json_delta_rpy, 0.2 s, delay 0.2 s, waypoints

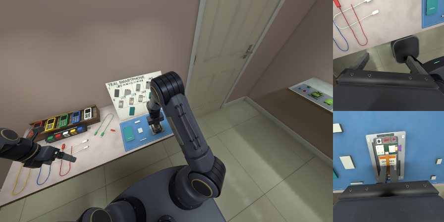R 486 -142 26, 0 0 -100, 1 -100 0, 8. L 378 351 199, -1 -14 -99, -35 -93 13, 110. Base. Head -24 50. Camera 43 -30 736, 59 -26 -76, -40 -92 0

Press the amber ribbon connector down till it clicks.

{"right": {"position": {"x": 0.0, "y": 0.1, "z": -0.2}, "grip": 0.07}, "left": {"position": {"x": 23.0, "y": -49.1, "z": -10.2}, "rotation": {"roll": -2.8, "pitch": -1.6, "yaw": -6.7}}, "base": {"forward": -0.1, "left": 0.0, "turn_left": 0.0}}
